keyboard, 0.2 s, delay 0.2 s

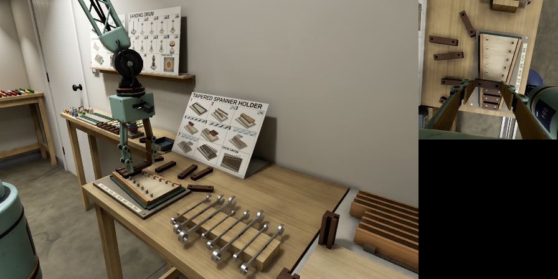R -249 390 845, 2 100 2, -66 2 -75, 75. Base. Camera 481, 0 34 94, 100 1 0

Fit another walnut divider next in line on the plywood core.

> a1 f1 s1 x10
